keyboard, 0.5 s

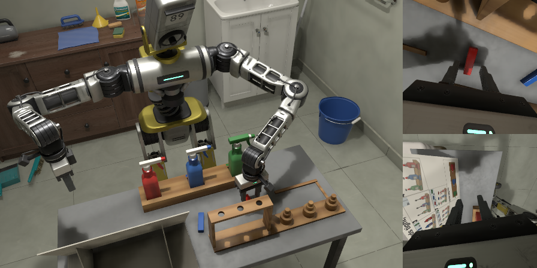R -462 819 714, 1 100 0, -52 0 86, 34. L 115 1054 815, -1 100 0, -92 -1 -40, 48. Base. Camera 1101, -4 67 74, 100 6 0

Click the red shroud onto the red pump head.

L> f26 s1
